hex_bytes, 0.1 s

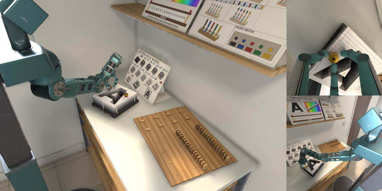R -237 766 1282, 0 100 0, 87 0 -49, 40, tips 0 -28 153, 24 14 152, -25 14 152. Base. Camera 1713, 0 55 83, 100 -1 0

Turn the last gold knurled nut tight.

800800800800800800C418008278007E67F38008197F2800800800800
